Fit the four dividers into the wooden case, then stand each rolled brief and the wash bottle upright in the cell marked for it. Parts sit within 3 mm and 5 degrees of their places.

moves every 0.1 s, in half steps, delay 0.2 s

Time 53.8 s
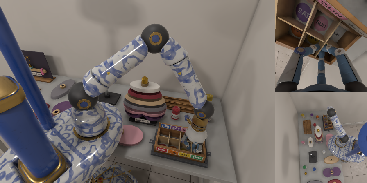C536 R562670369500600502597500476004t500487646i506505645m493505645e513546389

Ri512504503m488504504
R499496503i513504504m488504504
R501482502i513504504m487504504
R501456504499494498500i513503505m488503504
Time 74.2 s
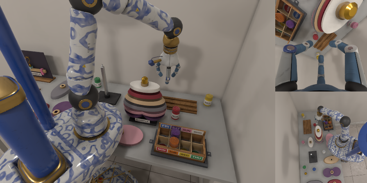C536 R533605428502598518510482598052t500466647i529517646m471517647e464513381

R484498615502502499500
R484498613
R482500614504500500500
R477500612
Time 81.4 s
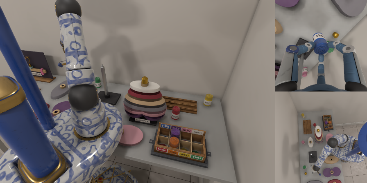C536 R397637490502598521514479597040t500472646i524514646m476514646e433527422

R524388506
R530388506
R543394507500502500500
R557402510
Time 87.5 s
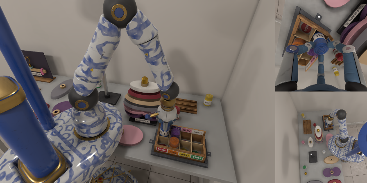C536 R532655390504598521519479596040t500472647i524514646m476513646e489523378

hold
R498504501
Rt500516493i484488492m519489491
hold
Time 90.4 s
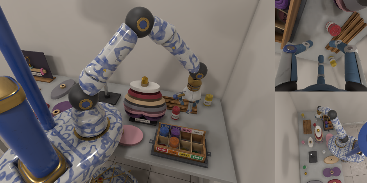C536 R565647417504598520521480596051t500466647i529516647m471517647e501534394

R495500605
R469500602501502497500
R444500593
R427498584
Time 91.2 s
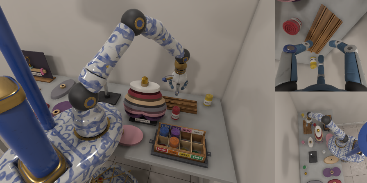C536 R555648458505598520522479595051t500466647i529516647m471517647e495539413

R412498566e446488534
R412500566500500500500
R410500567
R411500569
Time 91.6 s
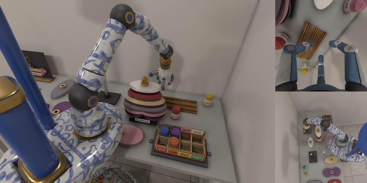C536 R536647472505598520523479595051t500466647i529516647m471517647e484535419

R413502568
R415506567
R418514564500502500500
R424526557
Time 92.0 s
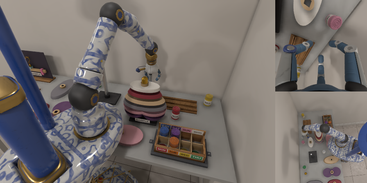C536 R517648486505598520523479595051t500466647i529516647m471517647e473535426

R448532537
R473530519
R491518505
R499506503
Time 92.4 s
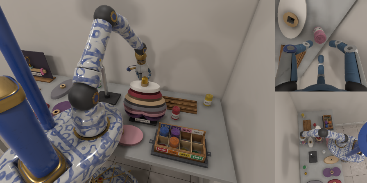C536 R503653496506598519524480595051t500466647i529516647m471517647e465538433

hold
hold
R498510501t500498500i502502500m498501500
R496522501i503502500m498502500
R498536501501500502500
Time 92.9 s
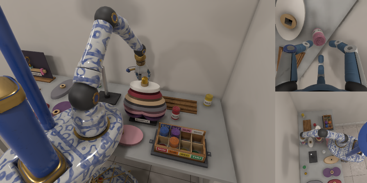C536 R503655497505598520524480595051t500466647i529516647m471517647e465539434

R498544501
R499540498
R500526500
R497512499
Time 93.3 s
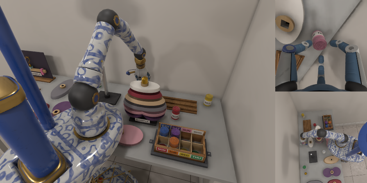C536 R502662497505598520525480595056t500464647i531518647m469518647e467543436

R500504500
R500500500
hold
Rt500504500i498498500m503498500
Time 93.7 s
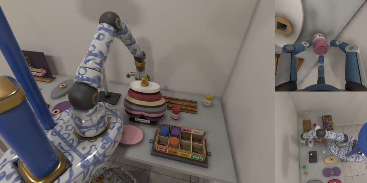C536 R502666497505598520524479595057t500464647i532518647m469518647e468545438

Rt500506500i496497500m505497500
Rt500506500
Rt500506500i496498500m505497500
Rt500506500i496498500m505497500
Rt500506499i496498500m505497499
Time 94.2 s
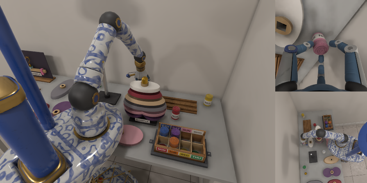C536 R502666497505598520524479595048t500469647i529516647m472516647e468545438

Rt500503499i497498499
Rt500509497i489494496m512493495
Rt500514494i482490492m519488491
Ri483490493m518489492
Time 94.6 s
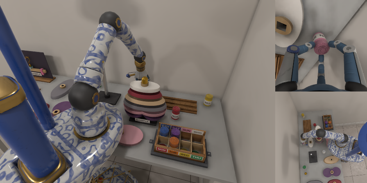C536 R502665497505598520524479595043t500472647i527516647m474515647e468545438

R500496500t500511496i486492495m514491494
R500482500
R500464500t500512495i485491494m516490493
R503434497t500511496i486492495m514492494
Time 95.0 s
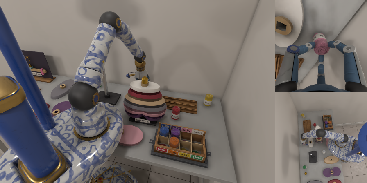C536 R502665497505598520524479595041t500474646i526515646m476514647e468545438

R510408492500502500500e474454465
R521394483i485492494m515491493
R533398474t500513495i483491493m517490492
R555416459t500515494i482490492m519489491
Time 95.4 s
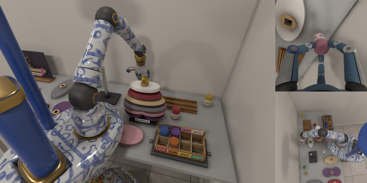C536 R503653496505598520525479595041t500473647i526515646m476515647e465538433

R570436447500502500500i481489491
R583462438
R588484434
R591496431
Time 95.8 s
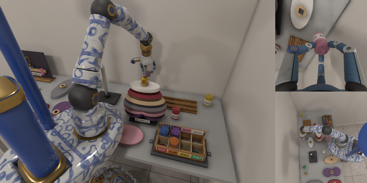C536 R513634488505598521526479594040t500474646i526515646m476514646e466530423

R590500429
R587500426497502499500
R581500421e536504482
R574500414e534502476
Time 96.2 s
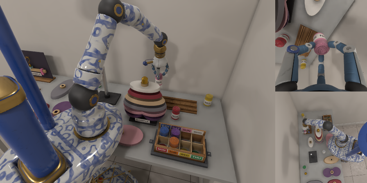C536 R532632474505598521526479594040t500474646i526515646m476514646e475529417

R565500408500502500500e533500468
R556500401e531496462
R548500398e525492460
R538500393e520490458
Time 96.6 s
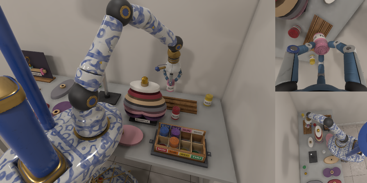C536 R548633457505598520527479594040t500474646i526515646m476514646e483530411

R528500390
R517500388500502500500
R508500388
R503500385
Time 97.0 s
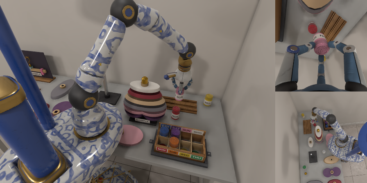C536 R557633435505598520528479594040t500474646i526514646m476514646e488528402

R498500385498502501500
R495502386
R495504388
R497514392
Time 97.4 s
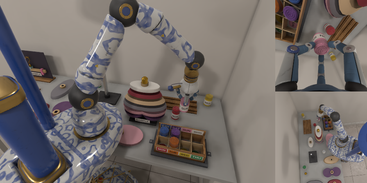C536 R559633411506598521529479593040t500474646i526514646m476514646e488525392

R497526403
R497532432498502501500
R497532465
R498520488
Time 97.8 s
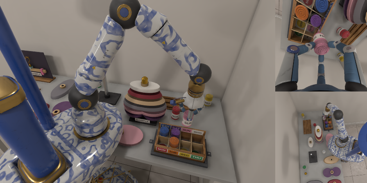C536 R558636388506598521529479593040t500474646i526514646m476514646e491524383

hold
hold
hold
hold
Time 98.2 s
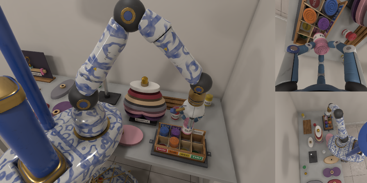C536 R558640383506598520530479593040t500474646i526514646m476514646e493526382

R504516499
R504534499
R504556499e534526506
R501570497
R499578498
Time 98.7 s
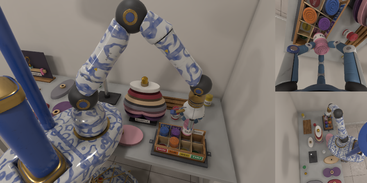C536 R558644383506598520530479593040t500474646i526515646m476514646e496527382

R499574498
R498556501
R498532501
R500514500
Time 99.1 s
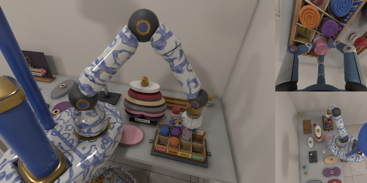C536 R559659383505598520530479593040t500474646i526514646m476514646e505535382

R500504500
hold
hold
Rt500508497i490495496m510494496
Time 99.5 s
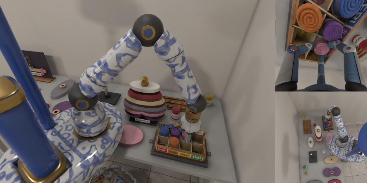C536 R559664383506598520530479593040t500474646i526515646m476514646e507537381

Rt500501500i499500500m501500500
Rt500499500i501500500m499500500
Rt500498500i501500500m499501500
Rt500498500i501500500m499501500
Rt500497500i502501500m498501500
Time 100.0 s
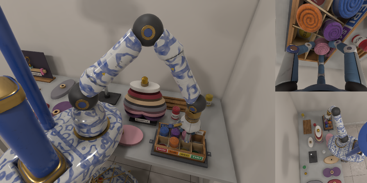C536 R558664383506598520530479593044t500472647i527516646m474515647e507537381

Rt500497500i503502500m497502500
Rm498501500
hold
hold
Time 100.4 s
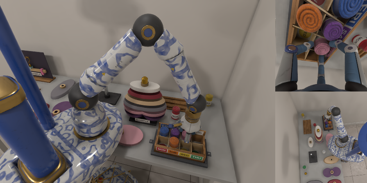C536 R558664383506598520530479593050t500469647i530517646m472517647e507537381

R500490500t500498500
R500474500i499499500m499500500
R501466502500494500500
R501466504500480500500
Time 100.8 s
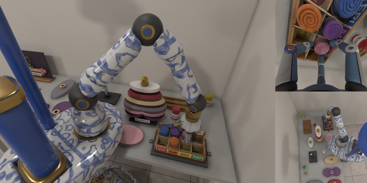C536 R558662383506598520530479593052t500467647i531518646m471517647e507537381

R501474508500470500500
R499480515500464500500
R497484527500462500500
R498488535501460502500
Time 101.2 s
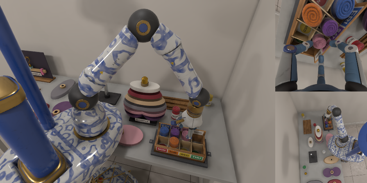C536 R558656384503598520515479597052t500466647i530517646m471517647e503534381

R499490543500462500500
R497492553500462500500
R496492562500462500500
R495496571500462500500
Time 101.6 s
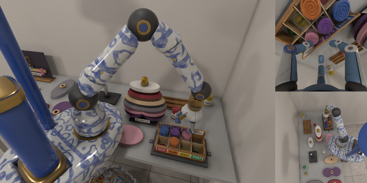C536 R558653392497598520488479597052t500466647i530517646m471517647e503533383

R496498572500462500500e500510534
R496498568500462500500e502512533
R496500568500462500500
R495500575502462499500
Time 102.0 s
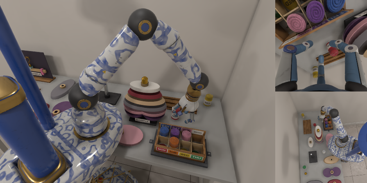C536 R556653406492598518461480590052t500466647i530517646m471517647e503535388

R495502577502462499500
R495502571500462500500
R497504559500462500500
R497506548502462499500
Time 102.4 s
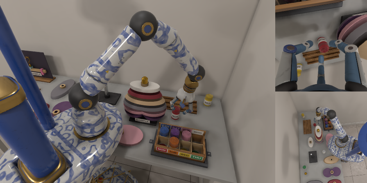C536 R555653422487598516438480576052t500466647i530517646m471517647e504537395

R497506536502462499500
R497506525501464502500
R500506517500468500500
R501506508500478500500
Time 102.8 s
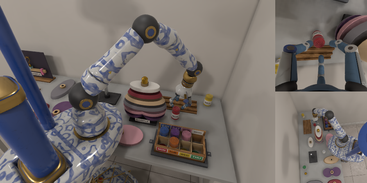C536 R554654431483598512419479555052t500466647i530517646m471517647e506541399

R499502503502488499500
R500500500
R502500499500498500500
hold
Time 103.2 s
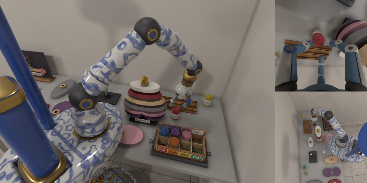C536 R554655432481598510412479543052t500466647i530517646m471517647e507543400

hold
R499510498t500497500i502502501m498501500
R499522498
R502536499i502501500
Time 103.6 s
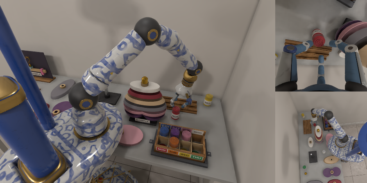C536 R554655432481598509412479543052t500466647i530517646m471517647e507543400

R502544499
R500540500
R500526500
R500512500
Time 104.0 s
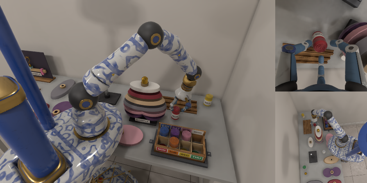C536 R554663432481598509412479543057t500463647i532518647m469518647e510547401

hold
R500500500
hold
Rt500503500i497499500m503498500
Rt500506500i496498500m505497500
Ri496498500
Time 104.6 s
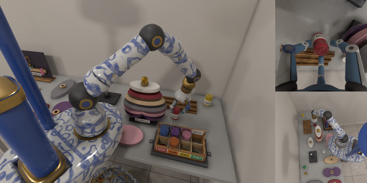C536 R554666432481598509412479543057t500463647i532518647m469518647e511549401

Rt500506500i496498500m505497500
Rt500506500i496498500m505497500
Rt500506500i496498500m505497500
Rt500502499i499499500m502498499
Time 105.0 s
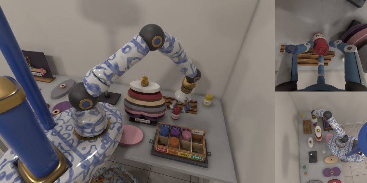C536 R554666432481598509412479543046t500469647i528516647m473515647e511549401

Rt500507497i492495497m509494496
Rt500512495i484491493m517490492
Rt500517494i480489491m521488490
R500496500t500516494
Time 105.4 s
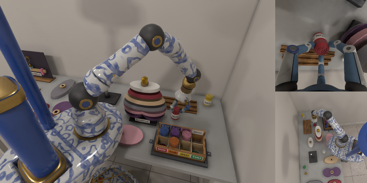C536 R554666432481598509412479543043t500471647i527515647m475515647e511549401

R500482500500502500500m519488491
R499462498500504500500e482476503
R498430494500516500500
R498404488500528500500
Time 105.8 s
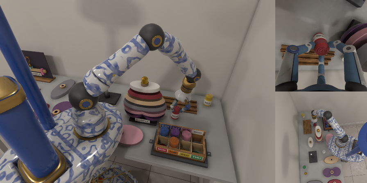C536 R554664432481598509412479544040t500473646i526514646m476515646e511548401

R496402472500536500500
R494414457498538501500
R490438442499540503500
R488460425501540502500
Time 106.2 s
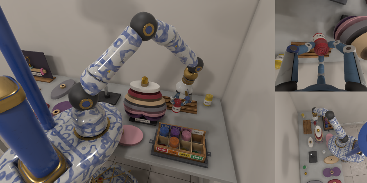C536 R554647429484598513421480558040t500473646i525515646m476514646e503537398

R484480408500538500500
R476492393498538501500
R461498393498538501500
R449500395500538500500
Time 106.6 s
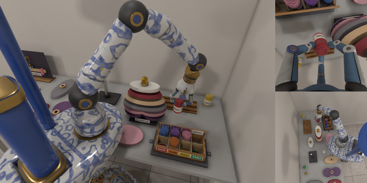C536 R552637414488598517441479578040t500473646i525515646m476514646e495528390

R435500403500536500500
R426500408499532503500
R423504418499532503500
R430508430499530503500
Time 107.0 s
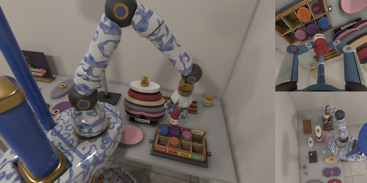C536 R542637392494598520465479591040t500473646i525515646m476514646e486521381

R453510456498524501500
R479510480498516501500
R495508493499508503500
hold
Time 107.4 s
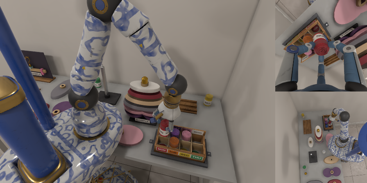C536 R529639378497598521485479597040t500473646i525515646m476514646e477517375

hold
hold
R500514500497500499500
R501534497
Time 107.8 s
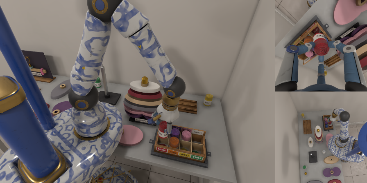C536 R528640377497598521489479597040t500473646i525515646m476514646e478517375

R501556497
R500572500e562532504
R500578500
R500574500
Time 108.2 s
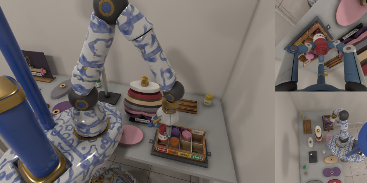C536 R529646377498598519488480597040t500473646i525515646m476514646e483519375

R499556498
R497534499i480491492
R498514501
hold
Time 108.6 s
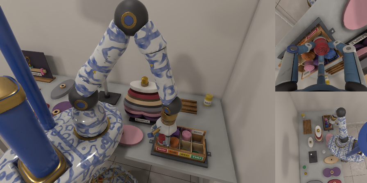C536 R529662377497598520489480597040t500473646i525515646m476514646e496527374

hold
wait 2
R503500501
R504500500
hold
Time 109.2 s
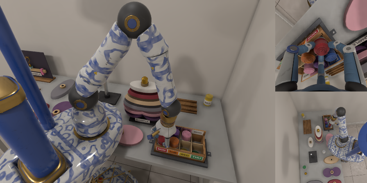C536 R528664377498598520489480597040t500473646i525515646m476514646e497528373

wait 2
Rt500508497i490495496m510494496
Rt500499500i499500500m501500500
Ri501500500m499500500
Rt500499500i501501500m499501500
Rt500498500i501501500m499501500
Rt500498500i502501500m498501500
